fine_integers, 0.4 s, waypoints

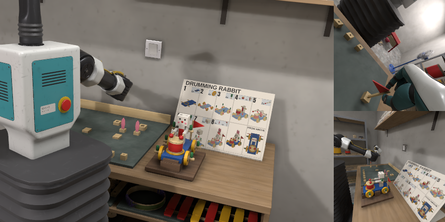R 394 -391 117, 24 21 -95, -34 93 12, 4, tips 15 33 125, 15 60 126, 6 43 74, -10 40 66, -22 39 59. Base. Camera -891 678 690, 51 -80 -32, -83 -56 9
39358,-39136,11730,-4712,28191,2430,367,1518,3293,12472,1550,6005,12631,630,4316,7424,-980,4022,6584,-2178,3945,5903,0,0,0

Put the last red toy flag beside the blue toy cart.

39556,-39198,11698,-4794,28111,2372,0,1520,4060,12470,1676,5032,12527,623,4315,7345,-985,4077,6525,-2161,3946,5909,-1,1,4
